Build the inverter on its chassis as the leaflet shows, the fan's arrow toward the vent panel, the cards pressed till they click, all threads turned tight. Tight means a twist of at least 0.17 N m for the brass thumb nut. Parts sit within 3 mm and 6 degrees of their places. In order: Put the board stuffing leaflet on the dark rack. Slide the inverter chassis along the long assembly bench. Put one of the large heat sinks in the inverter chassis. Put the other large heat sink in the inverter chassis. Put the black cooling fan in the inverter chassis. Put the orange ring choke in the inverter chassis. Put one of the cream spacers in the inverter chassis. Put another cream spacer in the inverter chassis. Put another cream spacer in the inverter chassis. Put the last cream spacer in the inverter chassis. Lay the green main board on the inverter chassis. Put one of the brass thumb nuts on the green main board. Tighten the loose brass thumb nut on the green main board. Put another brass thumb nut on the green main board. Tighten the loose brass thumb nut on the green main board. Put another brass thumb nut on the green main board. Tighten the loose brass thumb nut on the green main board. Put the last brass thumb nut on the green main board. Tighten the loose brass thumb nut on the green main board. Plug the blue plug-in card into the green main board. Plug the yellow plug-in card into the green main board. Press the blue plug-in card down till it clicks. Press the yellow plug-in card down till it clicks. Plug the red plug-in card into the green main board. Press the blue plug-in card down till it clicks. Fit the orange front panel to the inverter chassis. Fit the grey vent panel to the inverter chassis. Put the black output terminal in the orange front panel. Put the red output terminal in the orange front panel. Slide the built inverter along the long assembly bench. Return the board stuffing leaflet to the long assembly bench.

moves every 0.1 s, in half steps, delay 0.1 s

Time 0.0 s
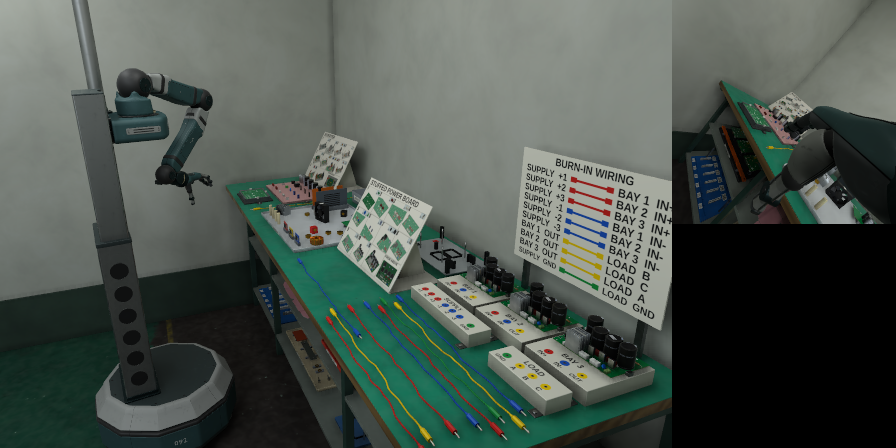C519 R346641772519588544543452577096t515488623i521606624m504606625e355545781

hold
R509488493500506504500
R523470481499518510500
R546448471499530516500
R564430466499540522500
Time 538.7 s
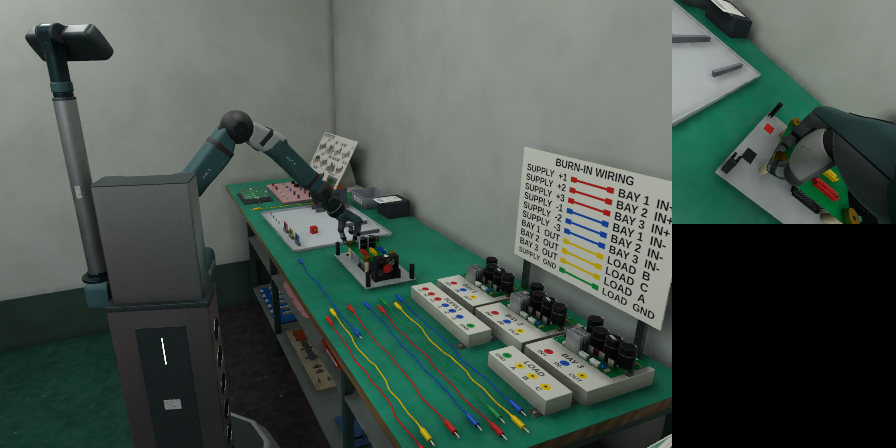C519 R505662670497600509594500535007t517530624i517560627m507545562e423551621

hold
R501500488500502502500t499519493
Rt495515495
hold
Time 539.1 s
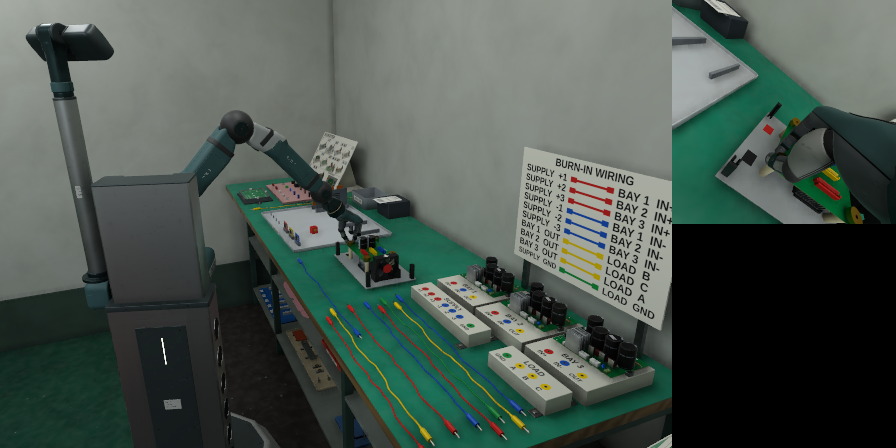C519 R506662670497599510594500534000t525537622i517557626m507545562e423551621

R501492488
R501480490t495516494
R501470492
R497472490t496511496i504479491
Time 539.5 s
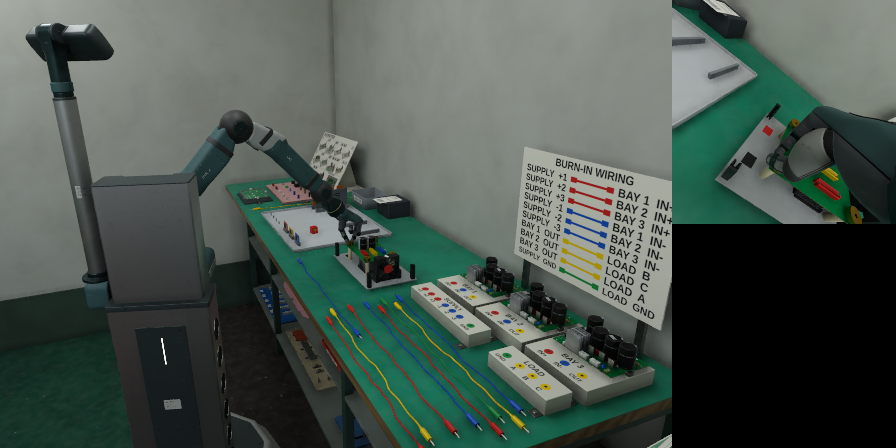C519 R506659669497599510594500533000t522544620i517549624m507545562e422550620

R498480494t496510496i504480490
R500492500t496511496i504479490
Rt493496503i500502501m500498512
hold
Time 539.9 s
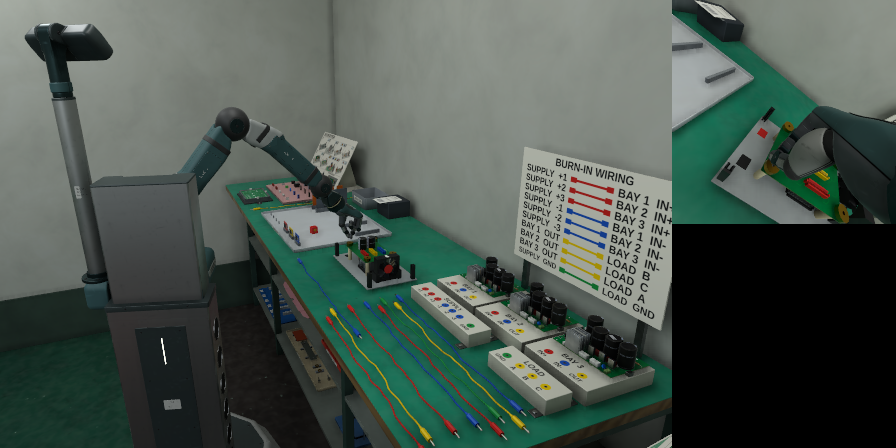C519 R506656668496599510594500533000t523542621i517548624m507545562e421549619

R500500500t493498503
R500500502t496501501i500499500
R499500508t498504501
R499500512500498498500t499504499i500497499
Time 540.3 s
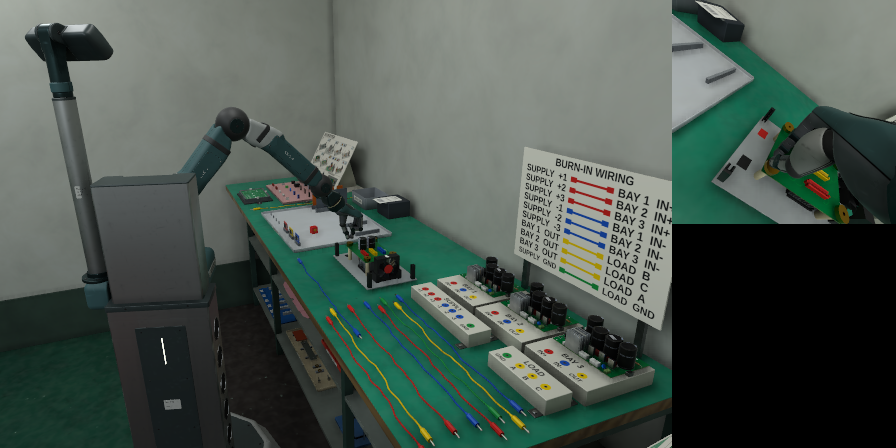C519 R506656668496599510594500533000t516538624i517552626m507543574e420549619

Rt500512496i502487495m500500498
R500500504t501512495m500500497
Rt500503499i500499500m500500497
Ri500502500m500500497
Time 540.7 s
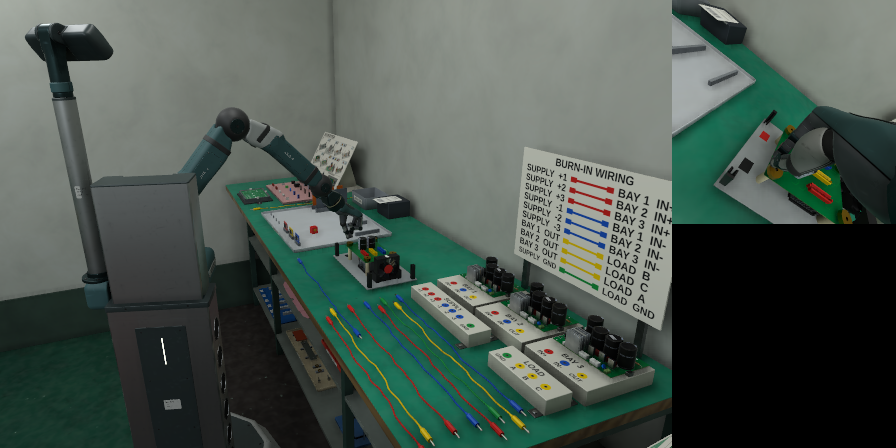C519 R506656670497599510594499534000t515539625i517548625m507543573e421549620

R502500498t500504499m500500499
Rt500499500i500506501
Rt500490500i499515502m500500503
Rt500485500i498521501m499500504
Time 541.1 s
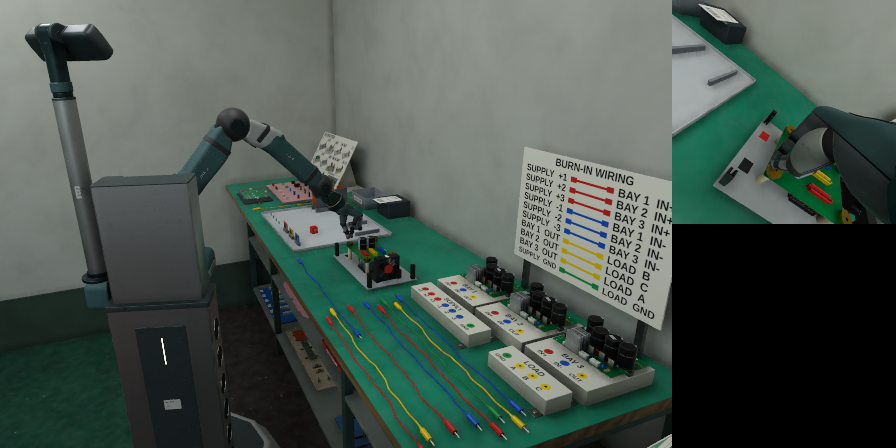C519 R506656670497599510594499534000t515538625i517551625m507543570e421549620

Rt500486499i498522500
Ri499512498
Ri499505499
Rt500499500
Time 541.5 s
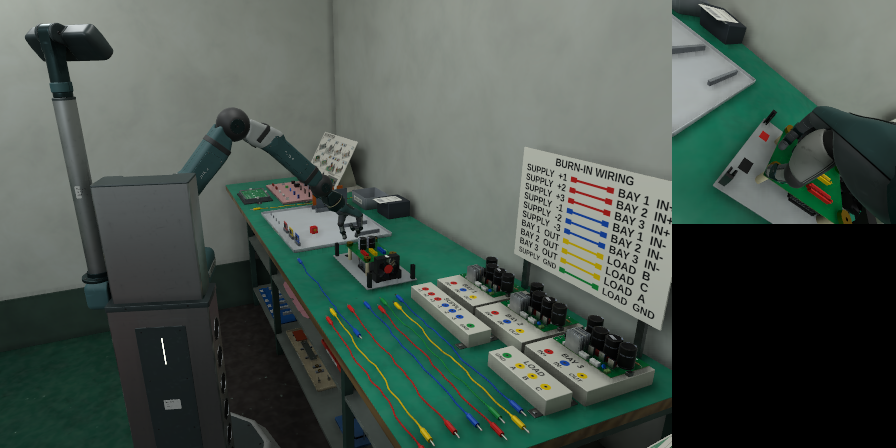C519 R506656670497599510594499534018t515524624i515571626m506543574e421549620

R498500502
hold
hold
hold
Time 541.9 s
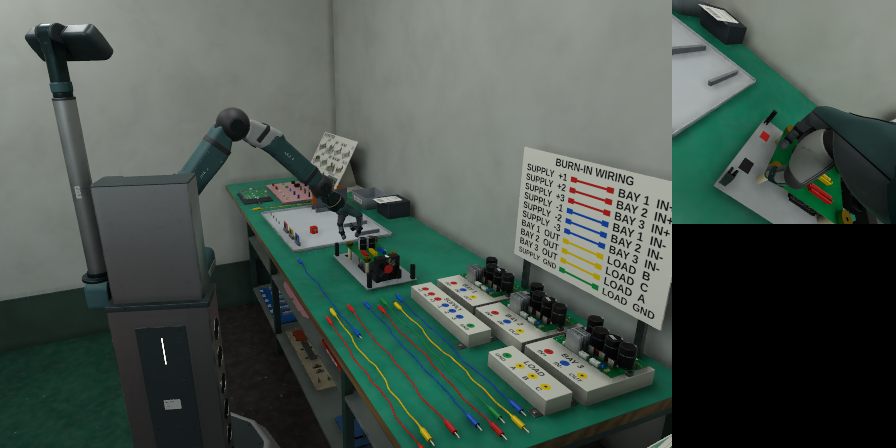C519 R506656670497599510594499534020t515523624i515572626m506543574e421549620

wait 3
R500500500498496498500
R500500500494490496500
R498500498492488495500
R498500498492488495500
R498502500492488493500
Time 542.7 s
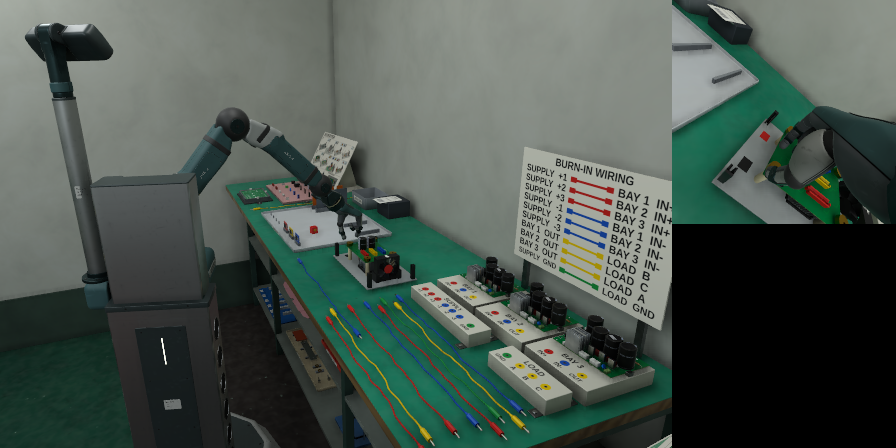C519 R506656670499600506591498540020t515523624i515572626m506543574e420549620

R498502500492488493500
R498500500492488493500
R498500500492488493500
R498500500492488493500
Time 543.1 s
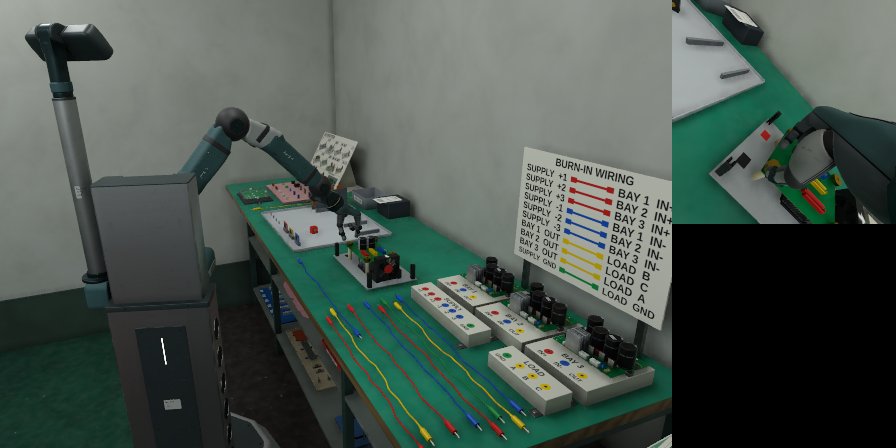C519 R505656669503600501588497548020t515523624i515572626m506543574e420549620

R498500500492488495500
R498500498492488495500
R498500498492488493500
R498500500492488493500
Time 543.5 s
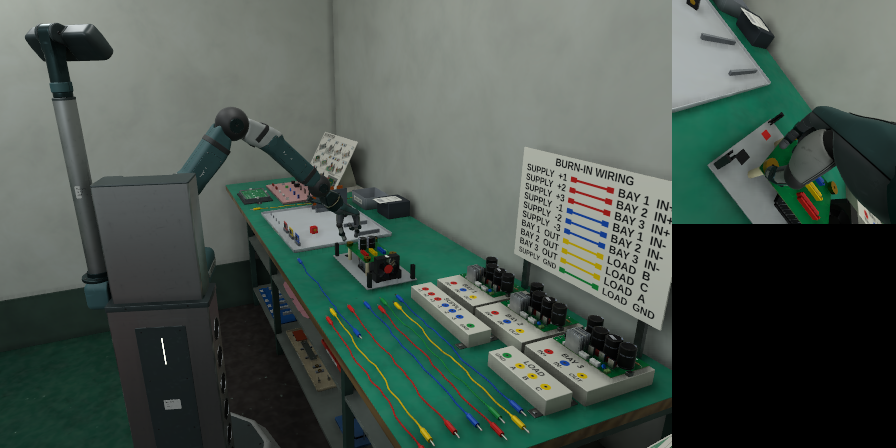C519 R505656669507600496583496555020t515523624i515572626m506543574e420549620

R498500500492488493500
R498502500492488493500
R498502500492490493500
R498502500492490495500
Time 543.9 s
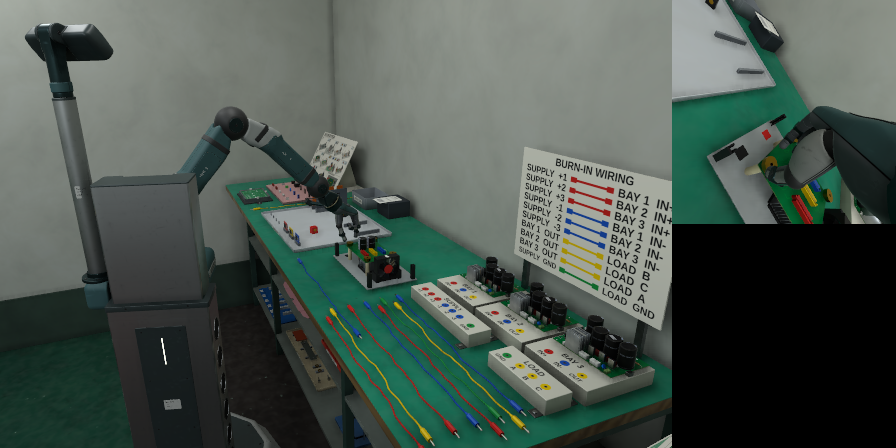C519 R505657669513599491578496563020t515523624i515572626m506543574e419548620

R498500498492488495500
R498500498492488493500
R498500498492488493500
R498502500492488493500
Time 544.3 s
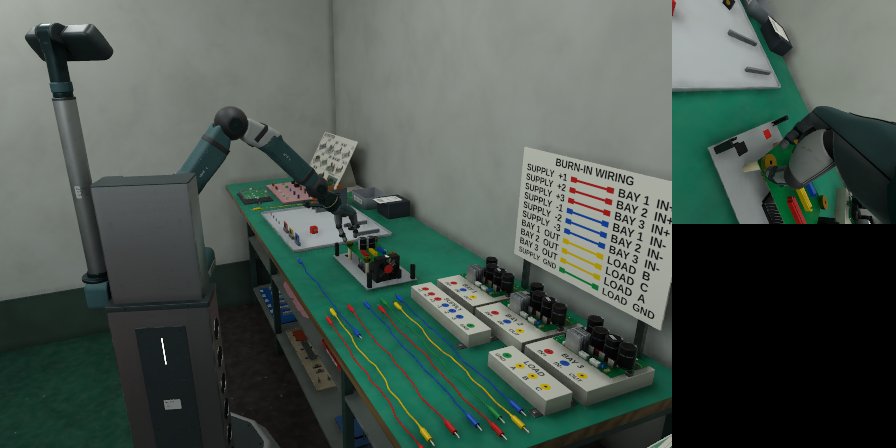C519 R505657668518597487571496570020t515523624i515572626m506543574e419548620

R498502500492488493500
R498502498492488493500
R498500498492490493500
R498500500492490493500
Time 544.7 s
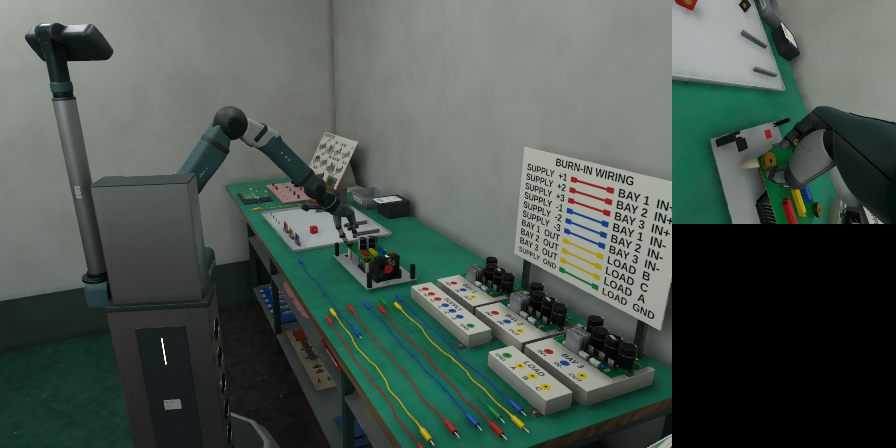C519 R505657668524596483565497576020t515523624i515572626m506543574e419548620

R498502500492488493500
R498502498492488493500
R498502498492490495500
R498508498494492496500
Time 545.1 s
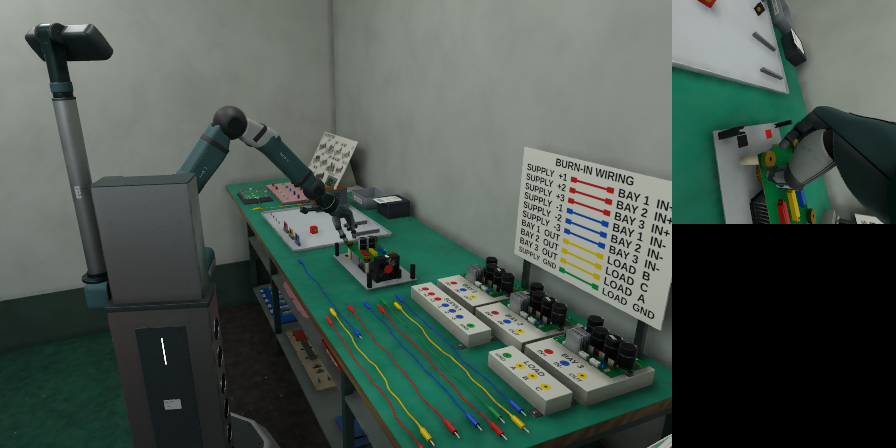C519 R505657667530593480558499582020t515523624i515572626m506543574e418548620

R500518500496494498500
R500522500
R500520500
hold
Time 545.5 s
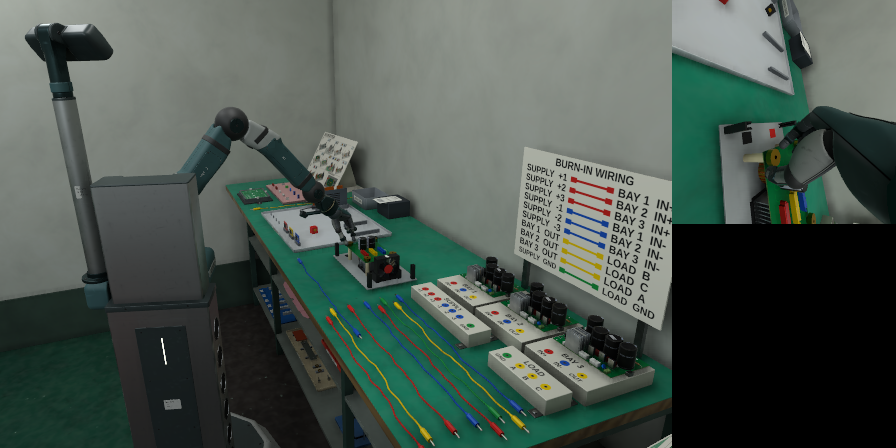C519 R505661667532592479555500584020t515523624i515572626m506543574e420549621

R500504500
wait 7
R500500498
hold
hold
hold
Rt500505500i500493499
hold
